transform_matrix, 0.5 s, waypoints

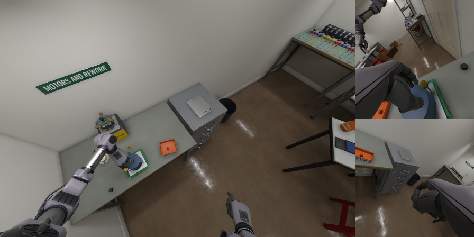R 231 -251 246, 0 0 -100, 100 0 0, 0, tips 32 78 94, 26 110 121, 5 41 64, -11 37 59, -27 36 54. L 262 418 144, 0 1 -100, 47 88 1, 34, tips 15 -23 125, 23 -71 125, 5 -71 125, -11 -40 66, -27 -38 59. Base. Camera 223 21 1019, 47 16 -87, 31 -95 0
right matrix: -0.003 1.000 -0.004 0.231 1.000 0.003 -0.004 -0.251 -0.004 -0.004 -1.000 0.246; gripper: 0.000; thumb: 0.032 0.078 0.094; index: 0.026 0.110 0.121; middle: 0.005 0.041 0.064; ring: -0.011 0.037 0.059; little: -0.027 0.036 0.054
left matrix: -0.881 0.474 -0.001 0.262 0.474 0.880 0.012 0.418 0.007 0.010 -1.000 0.144; gripper: 0.034; thumb: 0.015 -0.023 0.125; index: 0.023 -0.071 0.125; middle: 0.005 -0.071 0.125; ring: -0.011 -0.040 0.066; little: -0.027 -0.038 0.059
base: 0.000 0.000 0.000

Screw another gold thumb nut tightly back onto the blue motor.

right matrix: -0.003 1.000 -0.004 0.231 1.000 0.003 -0.005 -0.251 -0.005 -0.004 -1.000 0.246; index: 0.027 0.110 0.121; middle: 0.005 0.040 0.064; ring: -0.011 0.038 0.058
left matrix: -0.860 -0.510 -0.004 0.354 -0.510 0.860 0.005 0.475 0.001 0.006 -1.000 0.142; gripper: 0.033; index: 0.023 -0.072 0.125; middle: 0.005 -0.072 0.126; ring: -0.012 -0.040 0.066
